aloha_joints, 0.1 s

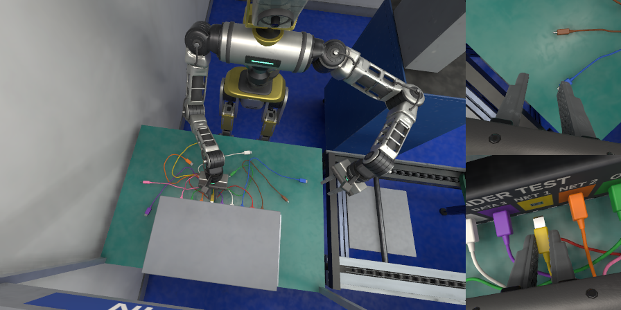R joints 23 7 -28 96 3 -86 28, 520 -113 52, 50 1 -87, 2 -100 0, 14. L joints 60 73 -59 106 91 -77 -25, 444 314 191, 19 -28 -94, -82 -57 0, 34. Torso joints 455. Base. Camera 667 -42 971, -35 -1 -94, -14 99 4
[1.047, 1.268, -1.021, 1.848, 1.589, -1.340, -0.442, 0.31, 0.394, 0.129, -0.493, 1.680, 0.060, -1.505, 0.485, 0.13, 0.455, 0.000, 0.000, 0.000]

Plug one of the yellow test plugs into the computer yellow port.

[1.047, 1.268, -1.021, 1.848, 1.589, -1.340, -0.442, 0.31, 0.417, 0.123, -0.488, 1.645, 0.067, -1.493, 0.477, 0.00, 0.455, 0.000, 0.000, 0.000]
